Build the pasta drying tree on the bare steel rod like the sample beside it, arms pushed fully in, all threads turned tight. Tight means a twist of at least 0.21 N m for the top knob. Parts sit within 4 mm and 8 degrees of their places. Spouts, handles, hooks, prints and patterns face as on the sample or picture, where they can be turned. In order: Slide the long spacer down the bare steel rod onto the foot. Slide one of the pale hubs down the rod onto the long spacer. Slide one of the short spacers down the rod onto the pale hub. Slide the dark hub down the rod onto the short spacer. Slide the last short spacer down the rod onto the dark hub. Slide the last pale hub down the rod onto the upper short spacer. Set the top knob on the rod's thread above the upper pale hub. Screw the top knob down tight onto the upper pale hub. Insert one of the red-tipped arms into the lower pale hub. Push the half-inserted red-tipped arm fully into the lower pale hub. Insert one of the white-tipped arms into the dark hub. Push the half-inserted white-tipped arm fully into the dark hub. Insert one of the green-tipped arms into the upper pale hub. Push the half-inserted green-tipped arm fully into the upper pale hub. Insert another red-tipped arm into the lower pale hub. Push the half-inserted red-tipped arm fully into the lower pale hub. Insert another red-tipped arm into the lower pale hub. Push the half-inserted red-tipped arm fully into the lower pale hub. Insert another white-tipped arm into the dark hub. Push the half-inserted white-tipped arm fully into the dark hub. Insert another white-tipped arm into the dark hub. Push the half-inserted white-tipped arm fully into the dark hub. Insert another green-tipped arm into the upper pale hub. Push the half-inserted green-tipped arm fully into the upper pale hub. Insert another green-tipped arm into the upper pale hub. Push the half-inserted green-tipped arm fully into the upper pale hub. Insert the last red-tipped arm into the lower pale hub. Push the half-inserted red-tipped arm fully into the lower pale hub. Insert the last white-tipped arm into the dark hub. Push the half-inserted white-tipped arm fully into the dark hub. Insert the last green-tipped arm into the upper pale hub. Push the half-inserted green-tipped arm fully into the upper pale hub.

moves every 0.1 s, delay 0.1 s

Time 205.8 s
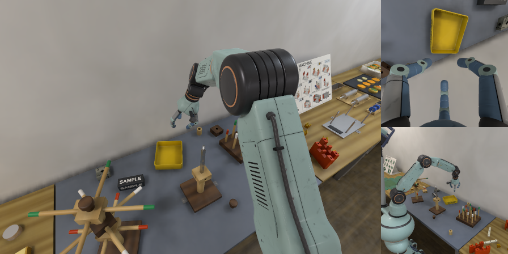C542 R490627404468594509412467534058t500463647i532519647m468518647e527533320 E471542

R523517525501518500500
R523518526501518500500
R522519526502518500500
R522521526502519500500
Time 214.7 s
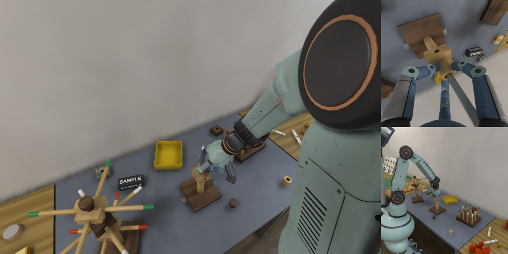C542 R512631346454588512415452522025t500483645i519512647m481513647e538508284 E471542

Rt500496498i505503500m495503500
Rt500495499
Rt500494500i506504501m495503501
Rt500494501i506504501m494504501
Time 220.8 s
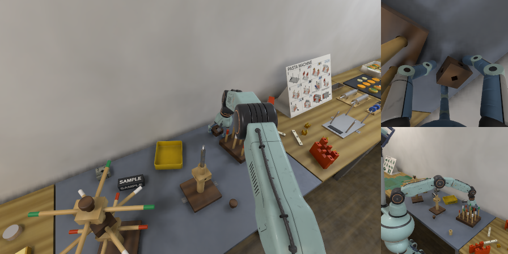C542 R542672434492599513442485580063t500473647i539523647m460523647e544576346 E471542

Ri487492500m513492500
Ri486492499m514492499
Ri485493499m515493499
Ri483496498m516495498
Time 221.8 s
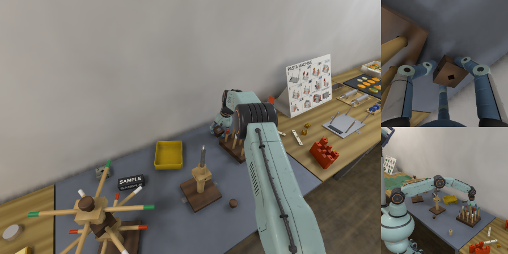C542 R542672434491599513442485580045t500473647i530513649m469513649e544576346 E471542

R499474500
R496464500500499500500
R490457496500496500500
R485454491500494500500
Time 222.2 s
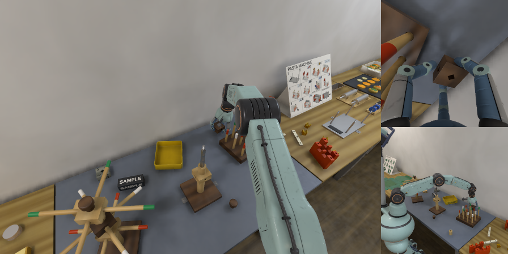C542 R541662434491599513442485580045t500473647i530513649m469513649e543570344 E471542

R484453482499493499500
R485455475499492499500
R486458469499492500500
R487461465498491500500
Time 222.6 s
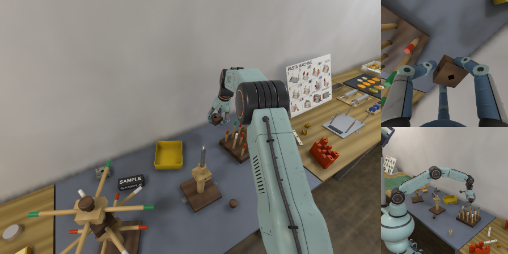C542 R535642427491599512434485573045t500473647i530513650m469513649e540553337 E471542

R488464462498491500500
R489465461499492500500
R490465459499492501500
R490466458499491501500
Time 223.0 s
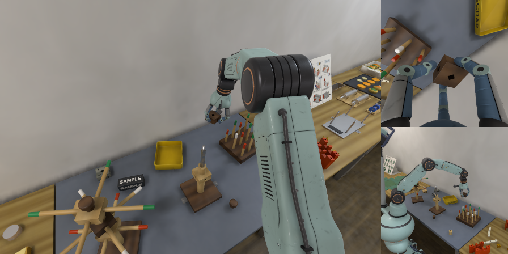C542 R529626411490599510425486564045t500473647i530513650m469513649e537534323 E471542

R490468458499491500500
R490469458499492500500
R490469457499492500500
R491470456499491500500
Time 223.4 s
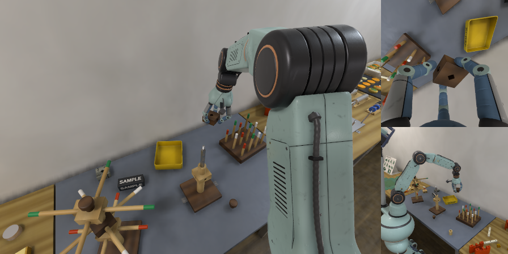C542 R524612393488599508417486555045t500473647i530513650m469513649e536519306 E471542

R491471455499491501500
R490473454500491501500
R490475454500491500500
R490476453500491500500
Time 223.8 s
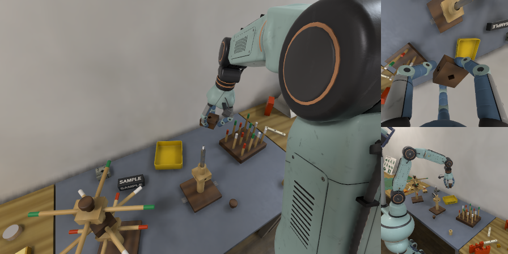C542 R520599374486599507411485543045t500473647i530513650m469513649e537510287 E471542

R491481455499492501500
R492485458499492501500
R493490465500494500500
R495494474500495500500
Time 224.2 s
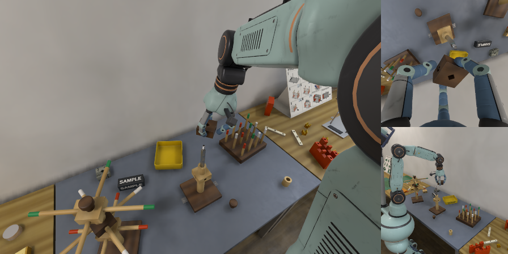C542 R516591354485599505407484532045t500473647i530513650m469513649e538504268 E471542

R496497484
R498498491499498500500
hold
R500500499
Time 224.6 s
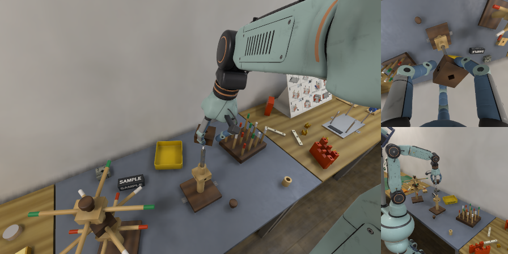C542 R514589346485599505405484527045t500473647i530513650m469513649e540504260 E471542

hold
hold
R499505500
R499511500499500500500
R498516500
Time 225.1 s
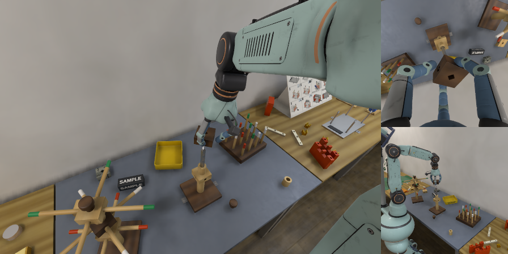C542 R514591345485599504405484527045t500473647i530513650m469513649e540504260 E471542

R498519500
R499520500
R500518500
R500517500
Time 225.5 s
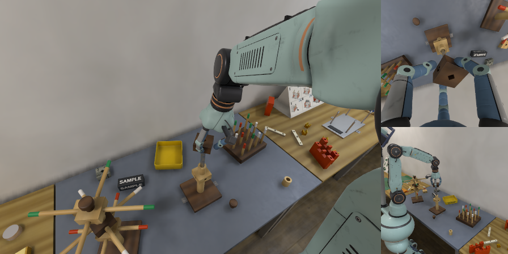C542 R514599345485599504405485527045t500473647i530513650m469513649e539504264 E471542

R500519500500500501500
R501524500501500505500
R501529500502500509500
R501533500503500511500
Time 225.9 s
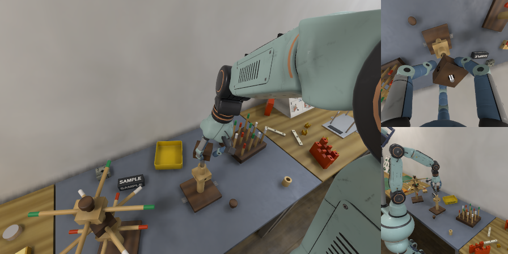C542 R514608345480598504406480526045t500473647i530513650m470513649e539504267 E471542

R501535500504500512500
R501530500503501509500
R501523500502501504500
R500515500
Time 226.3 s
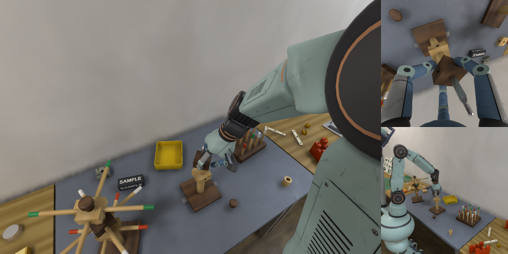C542 R514622345466594508410465526045t500473647i530513649m470513649e538505273 E471542

R499509500500500501500
R500504500
R500502500
hold
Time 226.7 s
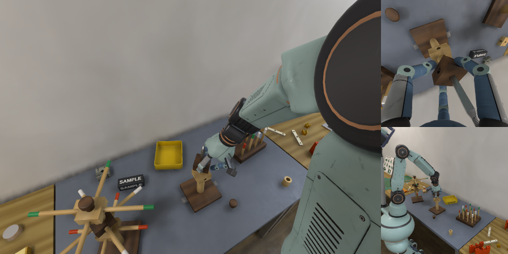C542 R514625345465593509410464526045t500473647i530513649m470513649e538506277 E471542

hold
Rt500489499i509505500m491505500
Ri517510500m483510500
Rt500492500i519511501m481511501
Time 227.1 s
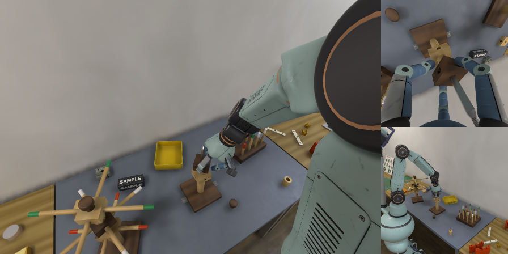C542 R514625345465593509410464526053t500468647i533515650m467515649e538506277 E471542

Ri516510498m484510498
Ri504505498m497504498
Ri497502497m503501498
Ri495500498m505500499
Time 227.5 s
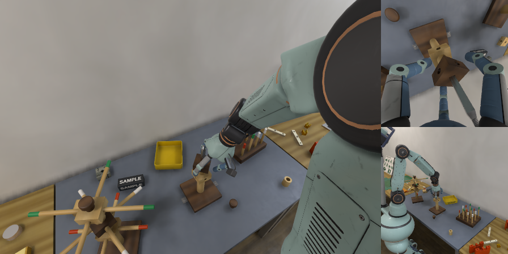C542 R514625345465593509410464526081t500463647i548525648m452525648e538506277 E471542

hold
hold
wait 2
R500495500
R500487500
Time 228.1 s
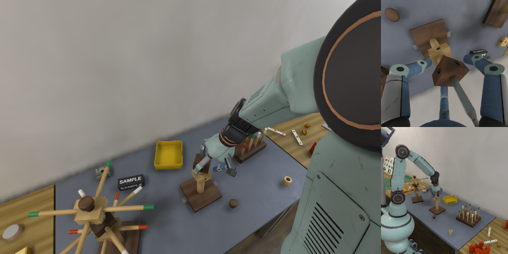C542 R514625345465593509410464526076t500463647i544525647m455525647e538506277 E471542

R500476500
R500465500
R499457500
R499453500
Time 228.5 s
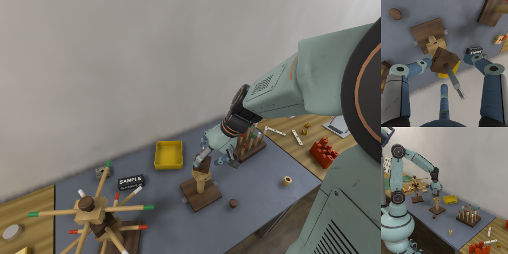C542 R514613345465593509410464526076t500463647i544525647m456525647e538505270 E471542

R500454500
R500458500
R500467500
R500476500
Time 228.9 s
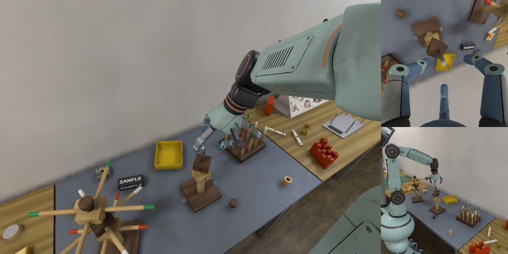C542 R514594345465593509410464526076t500463647i544525647m456525647e539504259 E471542

R500485500
R500491500
hold
R500499501
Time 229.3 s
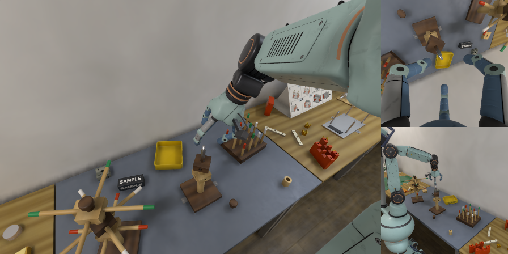C542 R514588345465593509410464526076t500463647i544525647m456525647e539503256 E471542

hold
hold
hold
B499503500
B498509500
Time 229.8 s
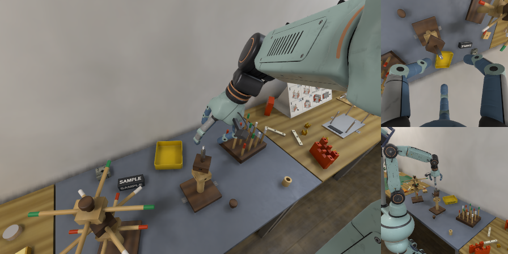C542 R514588345465593509410464526076t500463647i544525647m456525647e539503256 E471542

B497516500
B496523500
B495528500
R499500499 B494531500
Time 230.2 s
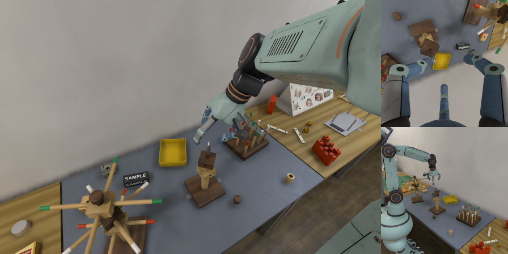C542 R514588345465593509410464526076t500463647i544525647m456525647e540504257 E471542

B493534500
B493535500
B494534500
B494532500
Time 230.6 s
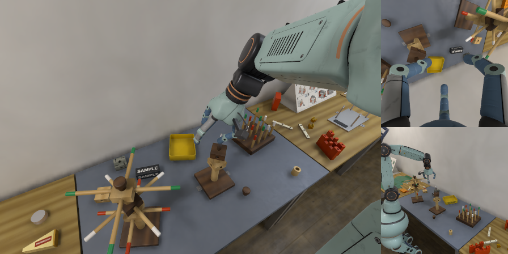C542 R514588345465593509410464526076t500463647i544525647m456525647e541503258 E471542

B494529500
B495525500
B497519500
B498513500
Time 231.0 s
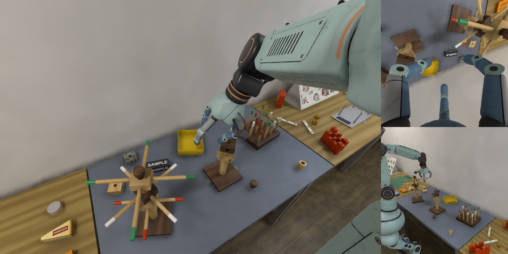C542 R514588345465593509410464526076t500463647i544525647m456525647e541503258 E471542

B499507500
hold
hold
hold
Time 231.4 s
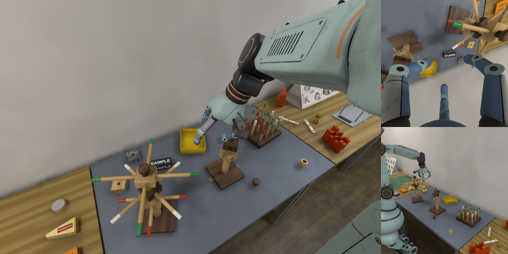C542 R514588345465593509410464526076t500463647i544525647m456525647e539503256 E471542

hold
hold
R505502501i494497500m506497500
R513505502500501499500i489495500m510495500
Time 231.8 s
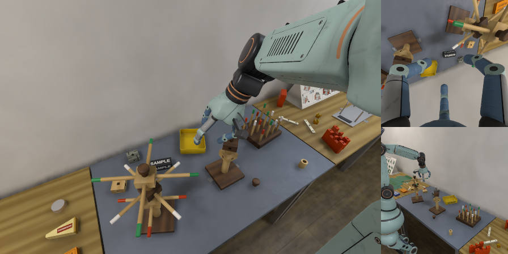C542 R514588345465593509410464526076t500463647i544525647m456525647e540503256 E471542

R525510504499502498500i489494500m510495500
R536514506498502498500t500505499i496498499m505498499
R543517507498502497500t500515496i484491495m517490495
R548519508499503496500t500499500i498499500m503498500
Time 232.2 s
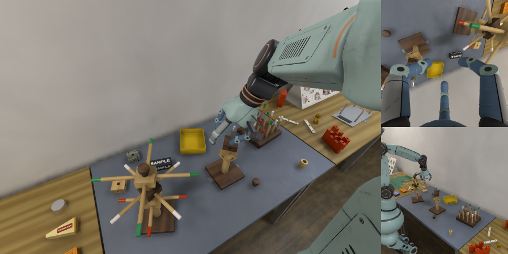C542 R526593347467594508410467529059t500466646i534519646m466520647e539504260 E471542

R549520509499503496500
R549521510498503497500
R549522512498503497500
R549522513499503496500
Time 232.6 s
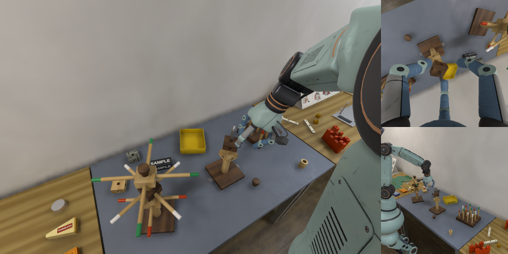C542 R548601351471596507410471533056t500463647i531518646m469518647e540505270 E471542

R548522514499503496500
R547522515499503496500
R547523515499502497500
R547524516499502497500
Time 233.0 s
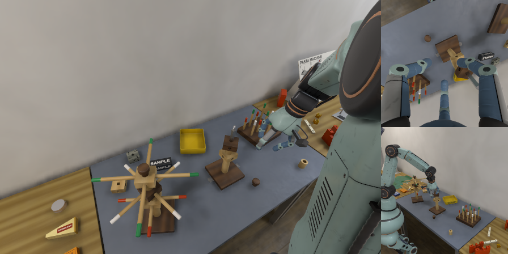C542 R568611357476597506411475538057t500463647i532519647m469518647e547508284 E471542

R547524516500503496500
R547524516500503496500
R546524516500503497500
R546525516500503497500
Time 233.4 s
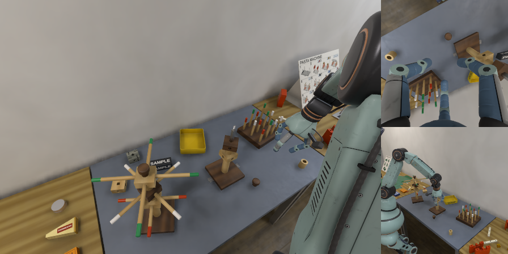C542 R589621363479598506411479541057t500463647i532519647m469518647e558514297 E471542

R545526516500502497500
R545526516500502497500
R544526516500503497500
R544527515500503497500
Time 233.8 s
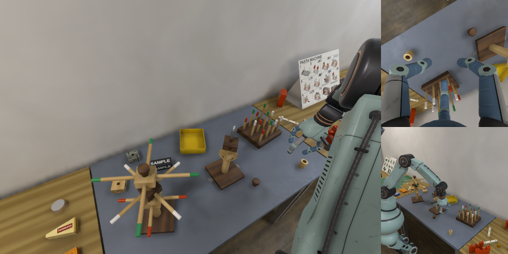C542 R609633370483598506412482544057t500463647i532519647m469518647e570524308 E471542

R544528515500502497500
R542530514501502497500
R538532513501502497500
R532531511501502497500
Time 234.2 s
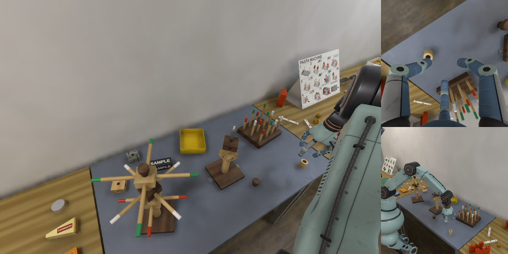C542 R627645376486599506413485547057t500463647i532519647m469518647e583538316 E471542

R521528508
R511524504500501499500
R504517502
R500510501
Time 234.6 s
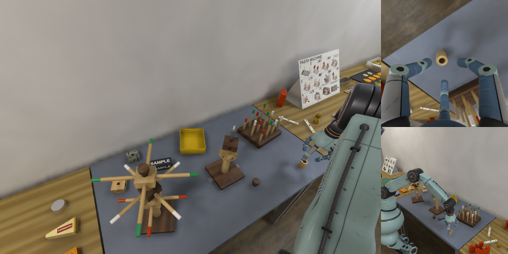C542 R636657378488599506414486549057t500463647i532519647m469518647e591549321 E471542

R499504500
hold
R500500500
hold
R500501500t500505500i496497500m505497500
R501507500
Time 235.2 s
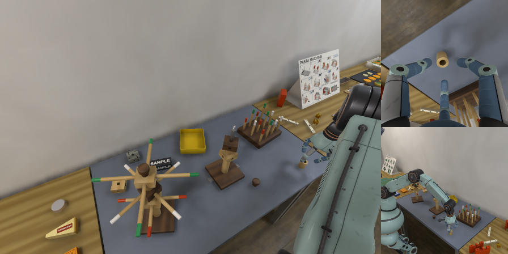C542 R635658379488599506414487549057t500463647i532519647m469518647e591550321 E471542

R501513500t500505500i496497500m505497500
R501519500t500505500i496498500m505497500
R501521500501500500500t500505500i496498500m505497500
R500517500t500505500i496498500m505497500
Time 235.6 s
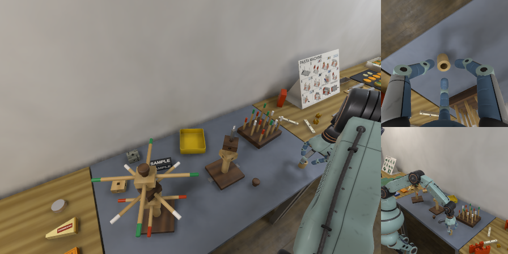C542 R636663379488599506414487549045t500469647i527515647m474515647e593553323 E471542

R500511500t500505500i496498500m505497500
R500505500t500505500i496498500m505497500
Rt500505500i496498500m505497500
Rt500505500i496498500m505497499
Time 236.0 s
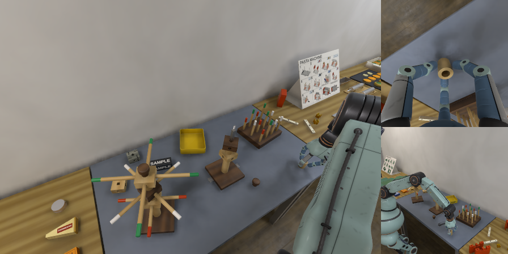C542 R636669379488599507414486549032t500476647i523513647m480511647e594556324 E471542

Rt500505500i496498500m505497499
Rt500503499i496498498m505497498
Rt500507496i490494495m511494494
Rt500512494i484490492m517490491
